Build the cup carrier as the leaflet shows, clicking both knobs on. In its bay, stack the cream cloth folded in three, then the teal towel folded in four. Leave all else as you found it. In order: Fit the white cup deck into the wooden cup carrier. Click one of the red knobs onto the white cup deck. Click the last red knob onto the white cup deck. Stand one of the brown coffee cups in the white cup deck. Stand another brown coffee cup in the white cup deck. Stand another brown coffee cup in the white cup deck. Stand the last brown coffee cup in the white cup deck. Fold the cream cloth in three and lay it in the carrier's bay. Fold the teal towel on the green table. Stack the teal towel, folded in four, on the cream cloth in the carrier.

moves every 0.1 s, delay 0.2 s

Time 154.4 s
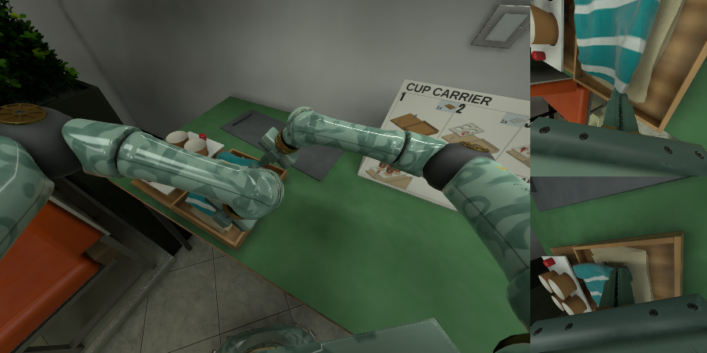C549 R497606356451583528572556459002e587559308 L470606308451583528572556459002e427536297 E491549

R510510494 L510510493
R505504497 L505505496
hold
L500499500
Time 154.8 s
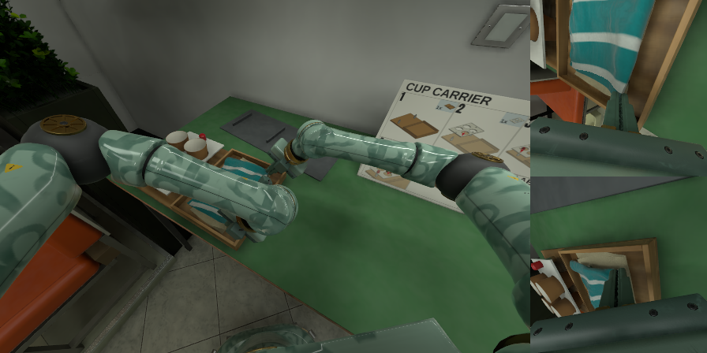C549 R503611353451583528572556459002e593562304 L475611305451583528572556459002e434540297 E491549

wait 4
R499500500
hold
hold
hold
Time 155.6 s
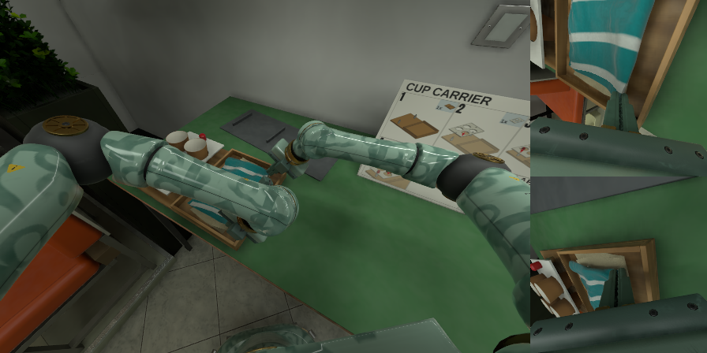C549 R503611353451583528572556459002e594562304 L476611305451583528572556459002e435540297 E491549

R500499499500500501510 L500499499501500500510
R500499499500500501507 L500499499501500500507
hold
hold
hold
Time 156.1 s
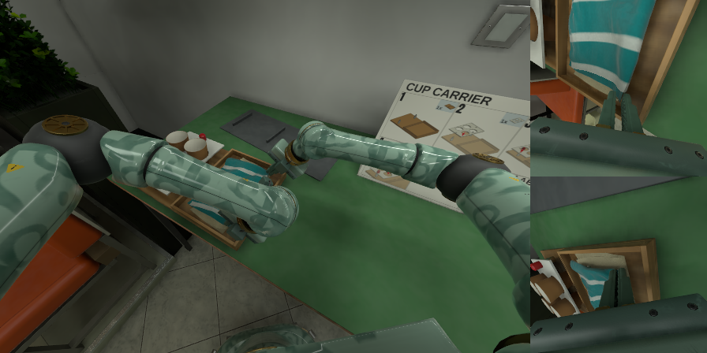C549 R503612353451582528571557459002e594562304 L476611305451583528572556459008e435540297 E491549

hold
R501498499500500500513 L501499500500500500513
L501498499
R503495498500500500507 L503495497500500500511
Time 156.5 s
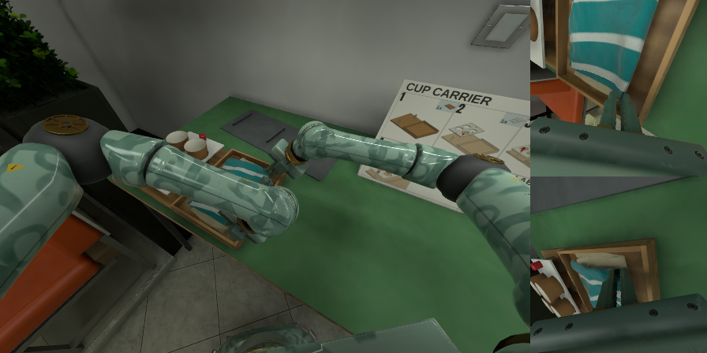C549 R503611353451582528571557459008e594562304 L476611305451583529572557459008e435540297 E491549

R507491496 L507491495
R509487494500500499500 L511485493499500500504e509490500
R509484493499500497500 L515479491499500498500
R501485495496500493492 L516471491497500495516
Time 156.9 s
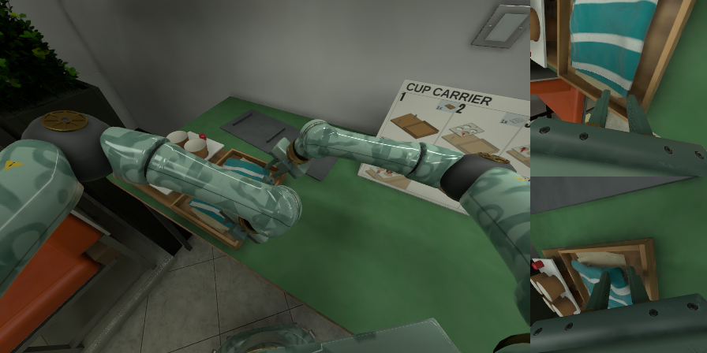C549 R505610352451582528571557459028e596561303 L477609304451583528572556459028e437538298 E491549

R489488499492500487500 L515463491495500491500
R481495502491500484489 L513458492493500487516e484479497
R480501503492500485500 L511457492492500486500e477485497
R486511502494500489500 L510462493492500488506
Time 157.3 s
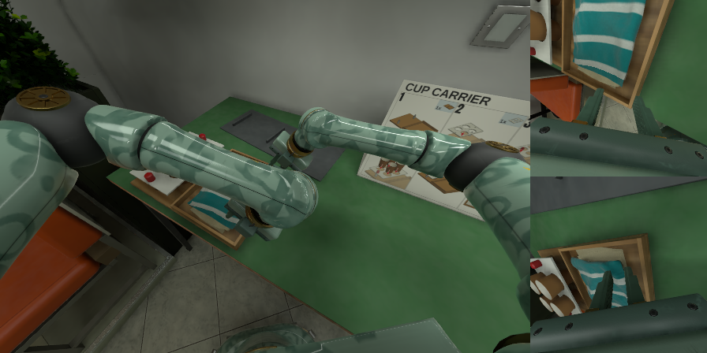C549 R505604351459588523577547456020e592555307 L483598301457587525575550457048e438530297 E491549

R493520501497500494500 L508472495495500491500
R499525500 L505484497497500495500
R500524500
R500514500
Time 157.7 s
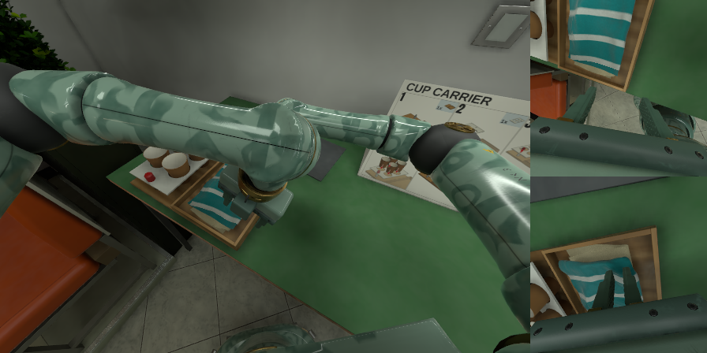C549 R499608352474596514583529453015e578552312 L488582298473595516582532453070e431524296 E491549

R500502499
R502486498500500500505
R504472497
R511461493500500500520
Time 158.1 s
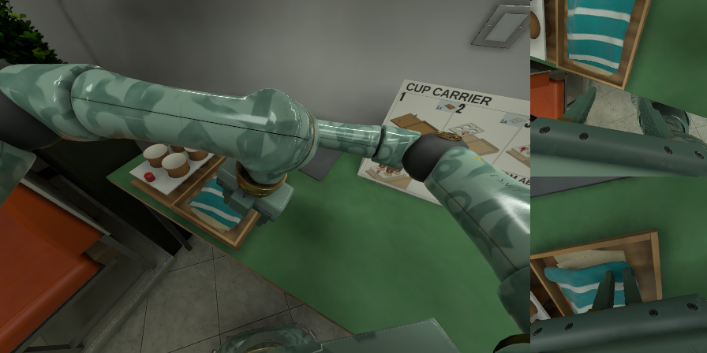C549 R499614352475596515583529453015e577556312 L488581298474595515583530452070e430523296 E491549

R520458488
R527458484500500500521
R530460483
R527465484500500500509
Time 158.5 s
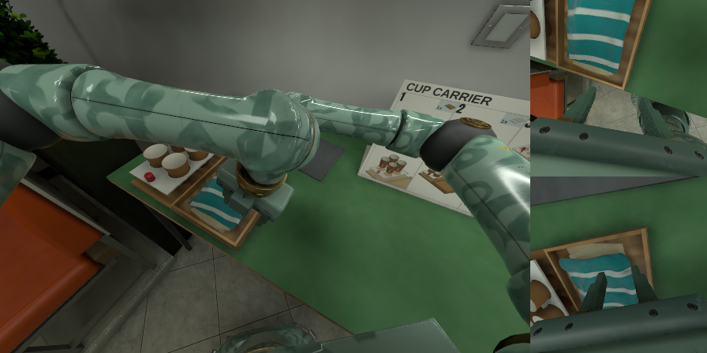C549 R503600349475596515583530452040e583548312 L488581298474595515583530452070e430523296 E491549

R520474488
R511485493
R505494497
hold
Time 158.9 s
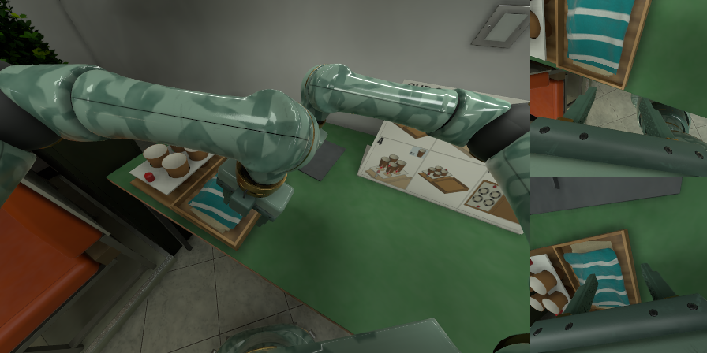C549 R514586343474595516583530453070e595540308 L488581298474595515583530452070e430523296 E491549

hold
hold
hold
hold
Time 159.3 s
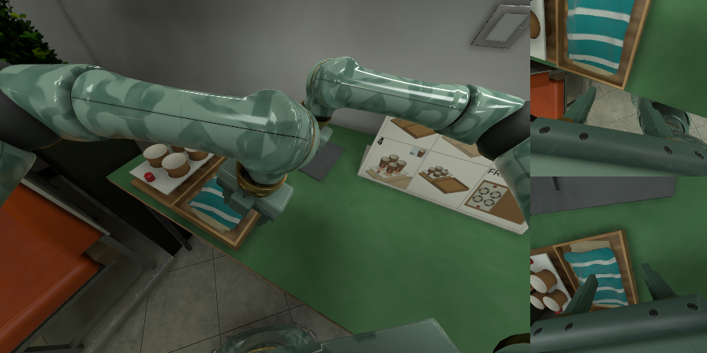C549 R515585343474595515583530452070e596539307 L488581298474595515583530452070e430523296 E491549

hold
hold
hold
hold
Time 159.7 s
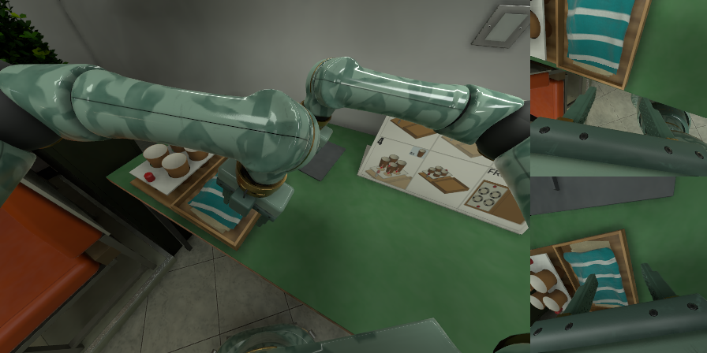C549 R515585343474595515583530452070e596539307 L488581298474595515583530452070e430523296 E491549

hold
hold
hold
hold
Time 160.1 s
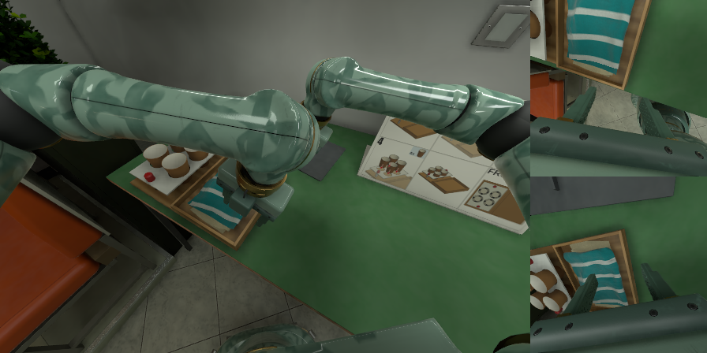C549 R515585343474595515583530452070e596539307 L488581298474595515583530452070e430523296 E491549

done
